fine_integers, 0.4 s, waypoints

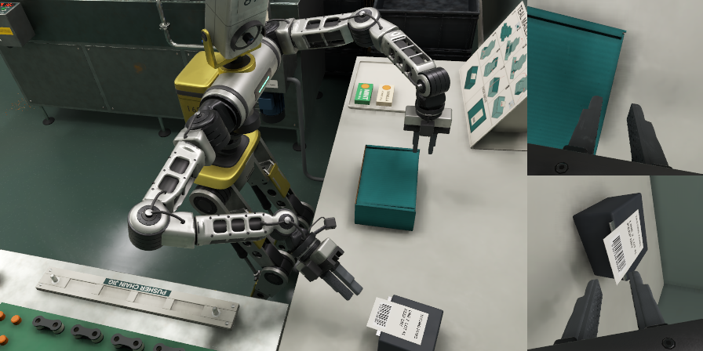R 469 -437 112, 82 -26 -51, 52 -3 85, 30. L 545 18 153, 0 0 -100, 99 11 0, 28. Base. Camera 604 -1016 1072, -33 63 -70, 92 36 -11
46857,-43663,11186,16745,13999,6685,2996,54504,1782,15288,20905,23420,-49,2800,0,0,0

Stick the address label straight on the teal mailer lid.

49836,-44221,8604,16766,13974,6700,2996,54493,1751,15288,20914,23414,-43,2800,-5,5,3
